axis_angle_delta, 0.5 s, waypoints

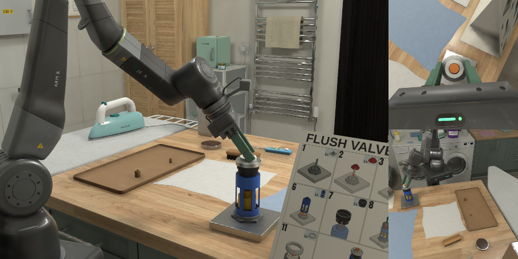R 402 -400 1048, 15 -55 -82, -96 -27 0, 45. Base. Camera -640 -662 1395, 90 35 -26, 36 -93 -1

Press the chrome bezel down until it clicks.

position: -0.1 0.2 1.6; rotation: 1.00 0.07 0.03 0.2; gripper: 8.5
base: 0.0 0.0 0.0
